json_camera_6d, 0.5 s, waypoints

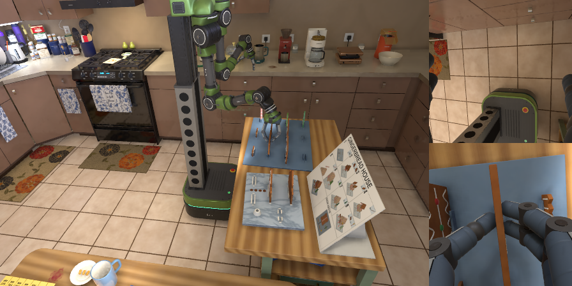R 290 -20 1428, -8 96 28, -97 -14 21, 3, tips 0 -11 145, 12 8 146, -12 8 147. L 258 -644 2250, -17 51 84, 92 40 -6, 126, tips 0 75 145, 12 -74 147, -12 -74 147. Base. Camera 942, -6 -82 -57
{"right": {"position": [0.290, -0.020, 1.428], "rotation": [-0.244, 0.256, -0.936, -0.967, -0.142, 0.213], "gripper": 0.003, "thumb": [0.000, -0.011, 0.145], "index": [0.012, 0.008, 0.146], "middle": [-0.012, 0.008, 0.147]}, "left": {"position": [0.258, -0.644, 2.250], "rotation": [0.366, -0.759, 0.538, 0.915, 0.399, -0.060], "gripper": 0.126, "thumb": [0.000, 0.075, 0.145], "index": [0.012, -0.074, 0.147], "middle": [-0.012, -0.074, 0.147]}, "base": [0.000, 0.000, 0.000]}

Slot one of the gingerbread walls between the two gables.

{"right": {"position": [0.290, -0.024, 1.426], "rotation": [-0.243, 0.257, -0.935, -0.967, -0.143, 0.212], "gripper": 0.000, "thumb": [0.000, -0.005, 0.142], "index": [0.012, 0.003, 0.145], "middle": [-0.012, 0.003, 0.144]}, "left": {"position": [0.258, -0.644, 2.251], "rotation": [0.366, -0.759, 0.539, 0.915, 0.399, -0.060], "gripper": 0.126, "thumb": [0.000, 0.075, 0.145], "index": [0.012, -0.074, 0.147], "middle": [-0.012, -0.074, 0.147]}, "base": [0.000, -0.002, -0.001]}
